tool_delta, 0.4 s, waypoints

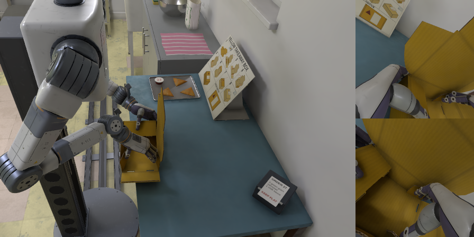R -81 907 769, 0 100 0, 99 0 12, 94, tips 16 -8 124, 21 101 126, 4 101 125, -13 100 122, -28 100 105. L -54 898 929, 24 27 -93, -95 -11 -28, 96, tips 17 10 122, 21 -97 126, 4 -107 125, -13 -107 121, -29 -105 102. Base. Camera 1761, 5 67 74, 100 -8 0

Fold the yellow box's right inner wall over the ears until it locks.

R501499500500500500483t499516503i499494501m500495500r500500500l500501500 L500500500500500500498t497498500i501501500m500500500r500501500l500500500 B500500500
